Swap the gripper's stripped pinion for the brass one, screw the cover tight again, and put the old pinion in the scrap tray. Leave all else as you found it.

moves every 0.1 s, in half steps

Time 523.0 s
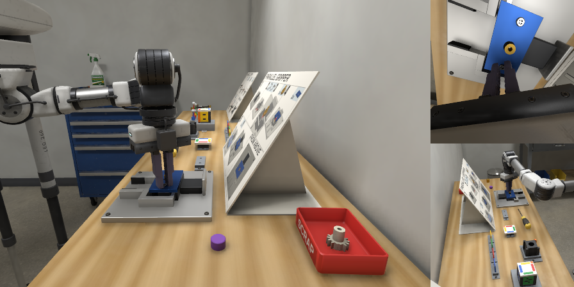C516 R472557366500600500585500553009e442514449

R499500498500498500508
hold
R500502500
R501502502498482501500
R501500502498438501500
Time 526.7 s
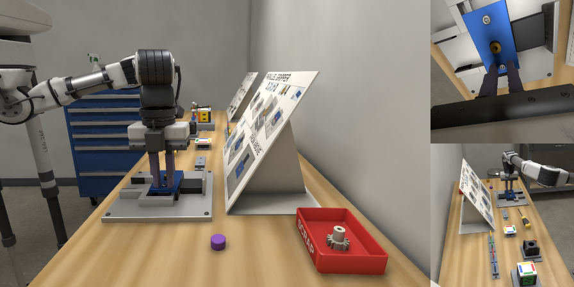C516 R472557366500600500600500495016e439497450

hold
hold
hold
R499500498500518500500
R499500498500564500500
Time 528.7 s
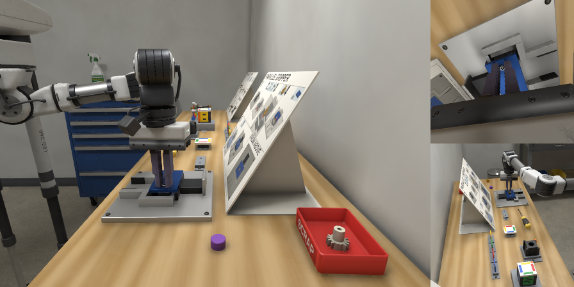C516 R472557365500600500403500525009e441509450

R498502501502620499500e503518497
R500502500502620499500
R500502500502620499500
R500502500502620499500
R501502502500622500500
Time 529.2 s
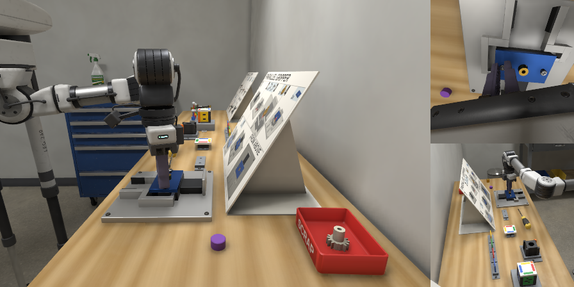C516 R472557365500600500477500597009e441512449

R502502499500620500500
R502502499499620498500
R502502499500620497500
R500502500500620497500
R499502498500602500500e502512496
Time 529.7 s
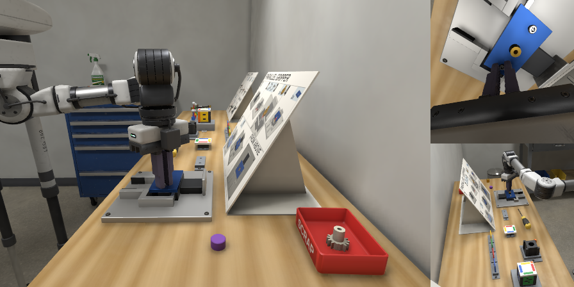C516 R472557366500600500568500573009e441513449

R499502498500558500500
R500502497500520500500
hold
hold
R500500500
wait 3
R500500500500500500511
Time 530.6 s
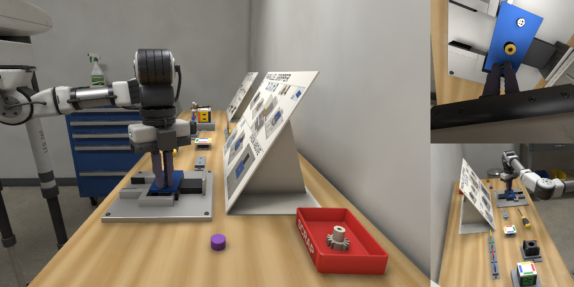C516 R472557366500600500585500553009e441514449

hold
hold
hold
R500498500500490500500
R500492497498450501500
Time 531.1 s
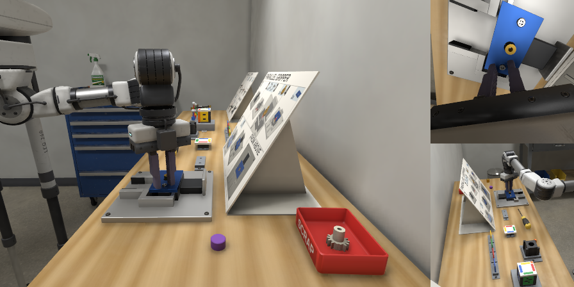C516 R472557366500600500583500556020e441514449

R500486497498410501500
R500482500500388500500
R498482501500384500500
R500482503498384501500
R500486506498384501500
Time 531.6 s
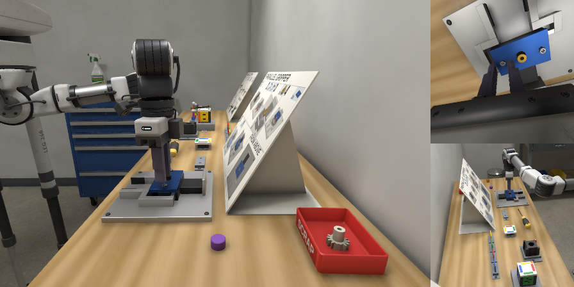C516 R472552366500600500503500600020e441509449

R500492513500384503500e497492508
R500498516500384503500
R500500518498384501500
R498500520500384500500
R498500520500384500500
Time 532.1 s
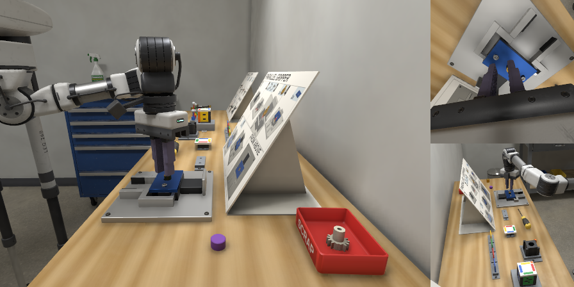C516 R472551370500600500414500552020e439506453

R500500518498384501500
R501500520498384501500
R500500518500384503500
R500500518500384503500e492488515
R498500520500384500500e490488519
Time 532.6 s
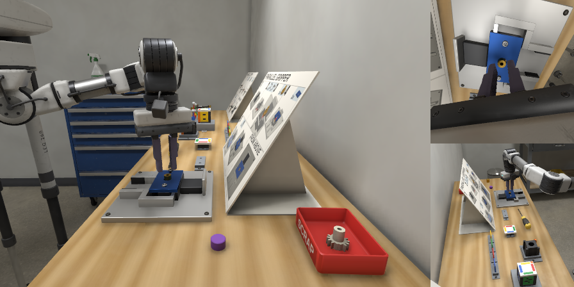C516 R472551375500600500413500450020e437502458

R498500520500386500500
R501498520498384501500
R501500520498384501500
R500500518500384503500
R500500518501384502500
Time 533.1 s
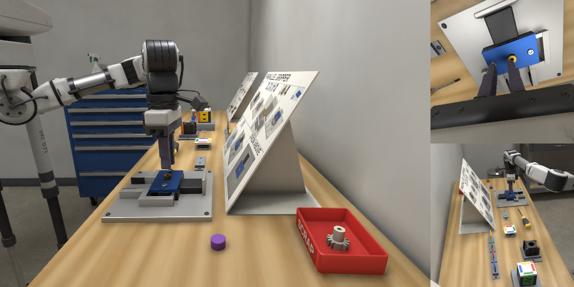C516 R472551380500600500500500400020e434497462

R500500518500384500500
R500504516500384500500
R499510511498384501500e491482505
R498516504498386501500
R498520501498390501500
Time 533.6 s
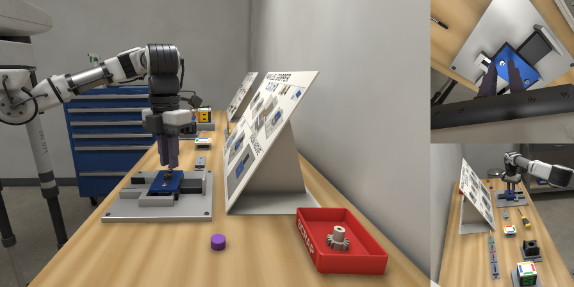C516 R472553383500600500587500451020e431491464

R500518500500406500500
R500514500501430502500
R500508500501462502500
hold
hold
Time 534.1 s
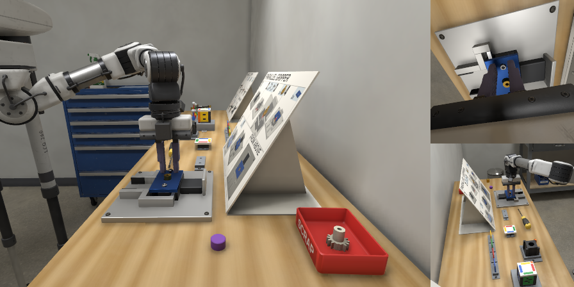C516 R472556384500600500600500502020e430487463

R502500499499500498480
R503500500
R503498500
hold
R500500500501508502500
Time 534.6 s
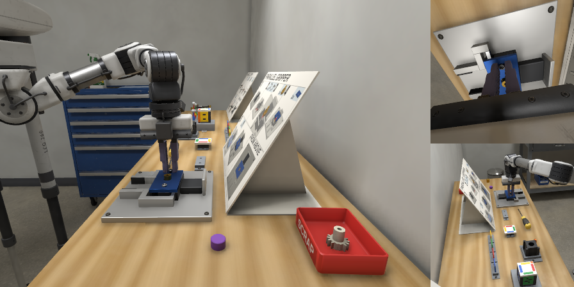C516 R472556384500600500600500502010e430487463

R500500500500550500500
R501502502500592500500
R501502502500614500500
R501502502502618499500
R501502502500620497500e508534506
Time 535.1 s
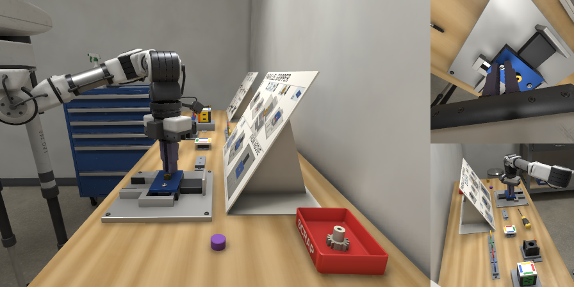C516 R472556384500600500573500432010e431493464

R503502500500620497500
R503502500502620499500
R503502500500618497500
R503502500499618498500
R503502500499620498500
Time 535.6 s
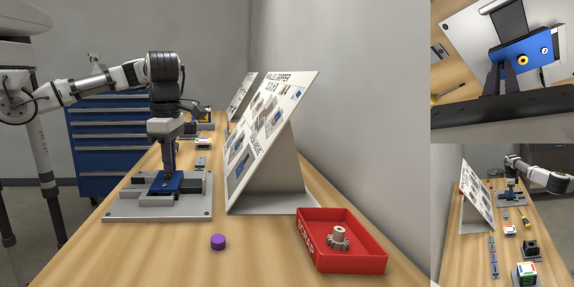C516 R472556384500600500473500404010e433500465

R503502500500620500500
R504502499500620497500
R503502497500620497500
R503502497499618498500
R502502499499618498500
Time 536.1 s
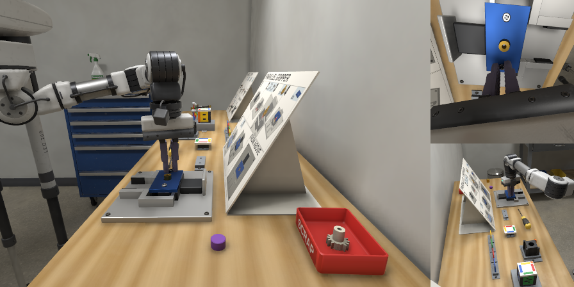C516 R472556384500600500402500479010e434505465

R502502499500620497500
R502502499500620497500
R500502497502620499500
R500502497500620500500e504524499
R499502498500620500500
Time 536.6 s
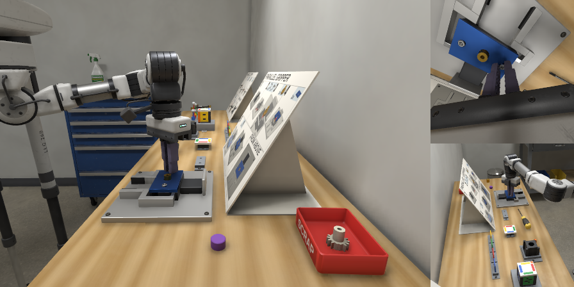C516 R472556384500600500437500577010e435509465

R499502498500620500500
R500502500502620499500
R500502500500620500500
R498502501500618500500
R498502501502618499500
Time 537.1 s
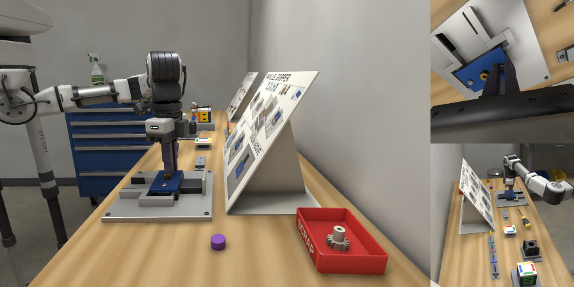C516 R472556383500600500539500592010e436512465

R498502501502612499500
R498502501502572499500
hold
R500502503500504500500
hold
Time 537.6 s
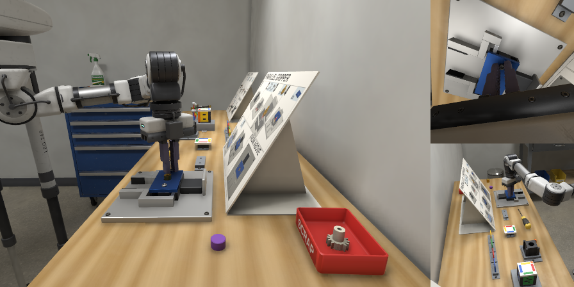C516 R472557383500600500581500559010e436513465

hold
R500500500500500500500
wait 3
R500500500500500500510
R500500500500500500508
hold
hold
R500500500500496500500
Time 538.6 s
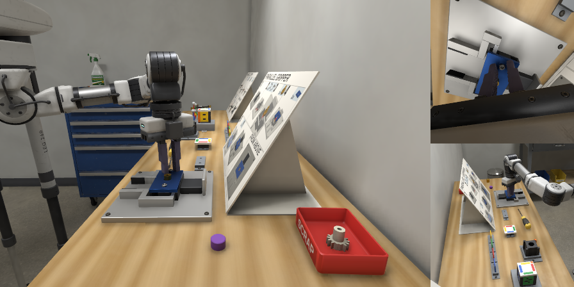C516 R472557383500600499581500558017e436513465

R500500503501458502500
R500502503501412502500
R501502502500388500500
R500502500498382501500
R500500500498380501500
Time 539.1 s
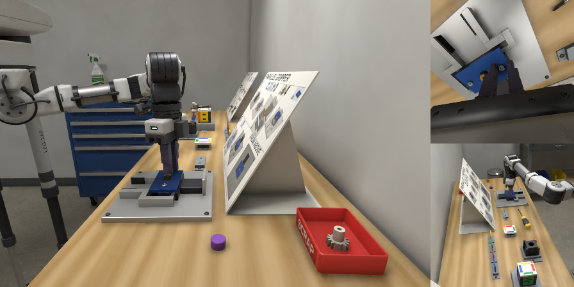C516 R472557384500600500532500595017e435511465

R500498500498380501500
R500498500498382501500
R500500500498382501500e498494501
R500500500498380501500
R500500500500380503500
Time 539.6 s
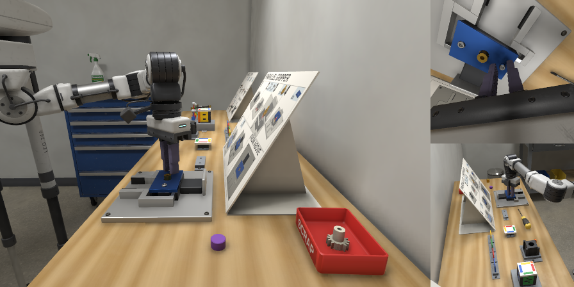C516 R472557384500600500423500564017e435508466

R500500500500380503500
R499500498500380500500
R500500500500380500500
R500500500498382501500
R500500500498382501500
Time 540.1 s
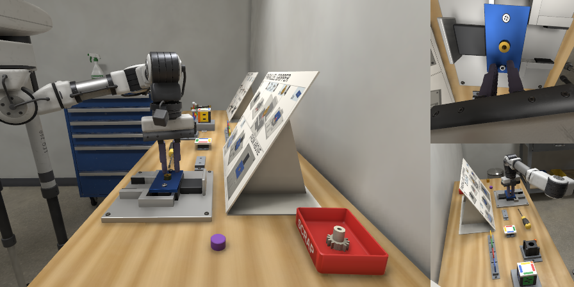C516 R472557384500600500408500461017e434503465

R500500500500380500500e497486500
R500500500500380500500
R500498500498380501500
R499498498498380501500
R500500500498382501500
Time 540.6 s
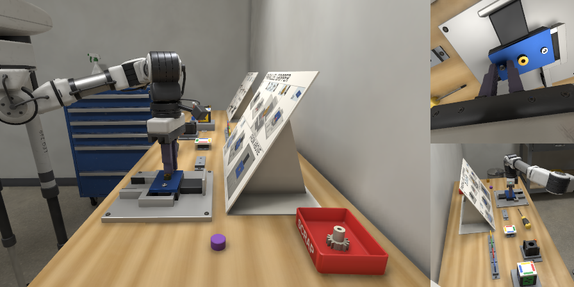C516 R472556384500600500482500402017e433498465

R500500500498382501500
R500500500501380502500
R500500500501380502500
R500500500498380501500
R500500500498380501500e493476495
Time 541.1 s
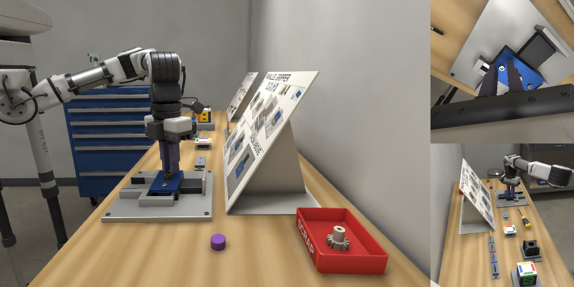C516 R472557384500600500585500447017e431491464

R500498500500384500500
R499500498500420500500
hold
R500500500498494501500
hold
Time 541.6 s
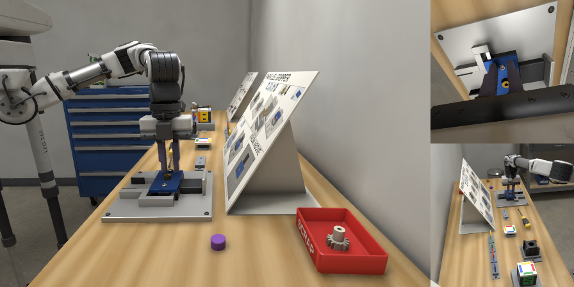C516 R472556384500600500600500502017e430487463

R500500500500500500482
hold
hold
hold
hold
hold
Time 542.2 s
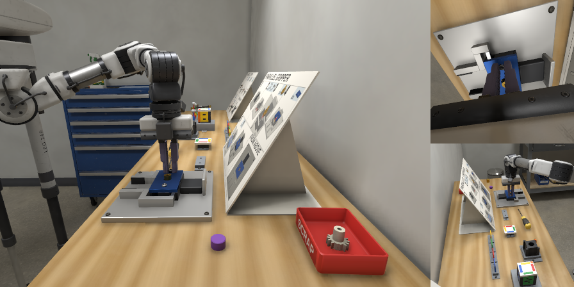C516 R472556384500600500600500502009e430487463

R500500500500504500500
R500500500500540500500
R500500500502584499500
R501500502502612499500
R501500502502618499500
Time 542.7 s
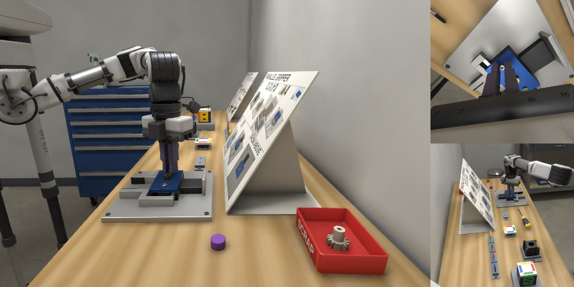C516 R472557384500600500582500443009e431490464

R501500502500618500500
R503500500499620498500
R503500500500620497500
R503500500500620497500e507530505
R503500500500618497500
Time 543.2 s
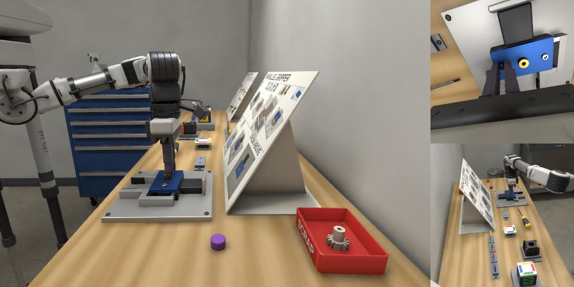C516 R472557384499600500488500401010e433498465

R503500500499618498500
R503500500499620498500
R503500500500620497500
R503500500500620497500
R502500499500620497500
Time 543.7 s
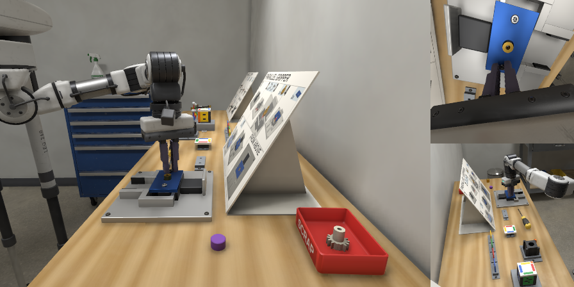C516 R472557384500600500406500465010e434503466

R502500499500618497500
R502500499502618499500
R502500499502620499500
R502500499500620500500
R500500500499620498500
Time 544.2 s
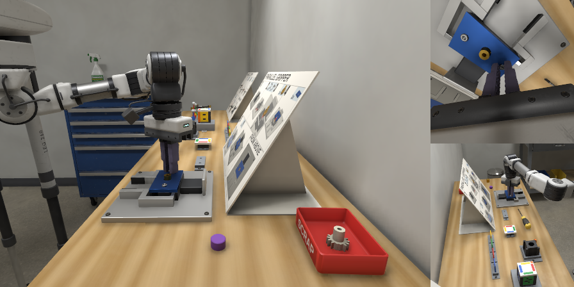C516 R472557384500600500425500567010e435507465

R500500500499620498500e503522500
R500500500502620499500
R500500500502620499500
R500500500502618499500
R500500500502618499500
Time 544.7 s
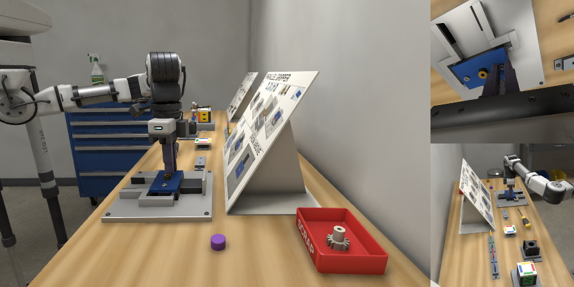C516 R472557384500600500525500597010e435511465

R500500500502620499500
R500500503502618499500
R500500503500580500500
R500500503500534500500
hold
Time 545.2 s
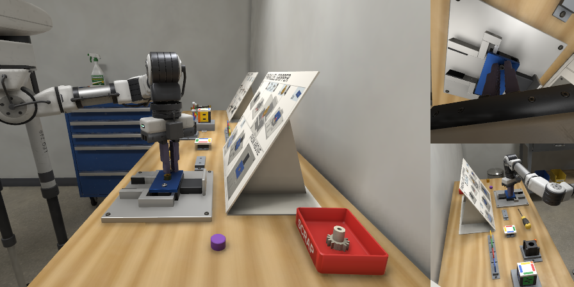C516 R472557383500600500581500558010e436513465

hold
R500500503500498500510
R500500503502498499507
hold
hold
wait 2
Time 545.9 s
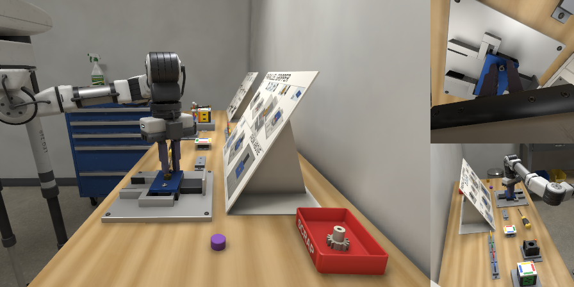C516 R472557384500600500581500559017e435513465

R500500500500496500500
R500500500498460501500
R500500500498414501500
R500500500500388503500e502496496
R500500500500382503500
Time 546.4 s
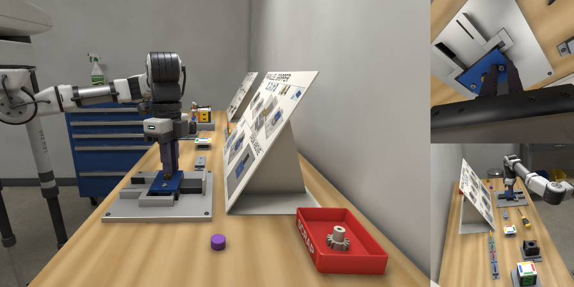C516 R472557384500600500541500591017e435512465

R502500499500382500500
R500500500500380500500
R499498498498380501500
R500500500498380501500
R500500500500380500500
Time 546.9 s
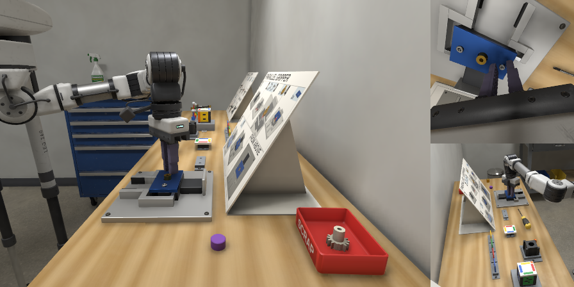C516 R472557384500600500430500571017e435509465

R500500500500382500500
R500500500498382501500e497490503
R500500500498380501500
R500500500498380501500
R500498500498380501500
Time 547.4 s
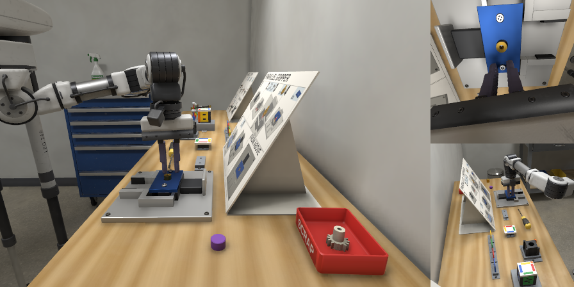C516 R472557384500600500404500471017e434505465

R500500500498380501500
R502500499500382500500
R500500500500382500500e499486496
R499498498498380501500
R499500498498380501500
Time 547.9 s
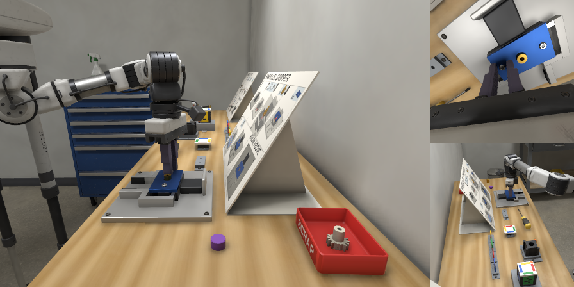C516 R472557384500600500471500404017e433500465

R500500500498380501500
R500500500498380501500
R500498500500382500500
R500500500501382502500
R500500500500380503500
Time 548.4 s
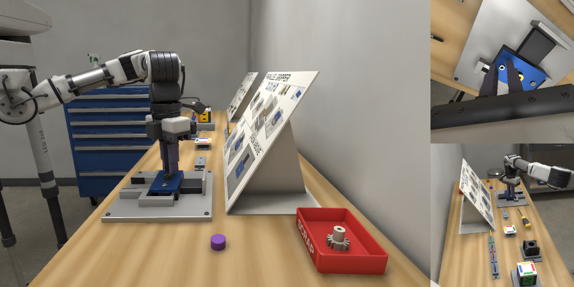C516 R472557384500600500578500438017e432493464

R500500500498380501500
R500498500500384500500
R500500500500420500500e496484495
R500500500500466500500
hold
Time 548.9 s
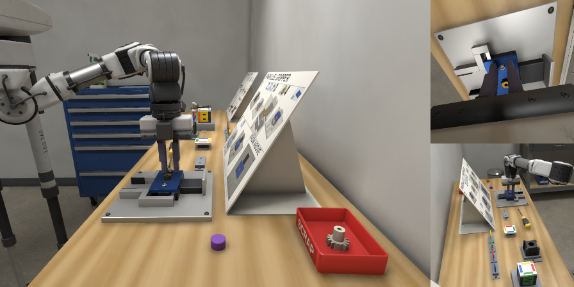C516 R472557384500600500600500502017e430487463

hold
R500500500500500500483
hold
hold
hold
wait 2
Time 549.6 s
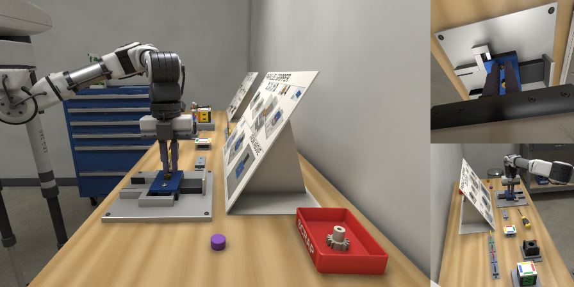C516 R472557384500600500600500502010e430487463

R502500499500504500500
R502500499500540500500
R502500499500586500500
R500500500499612498500
R500500500499620498500
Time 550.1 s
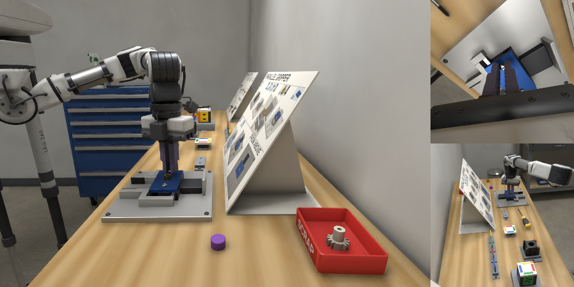C516 R472557384500600500588500453009e431491464

R500500500499620498500
R502500499502618499500
R502500499500620497500
R502500499499620498500
R500500500500620500500e507530502
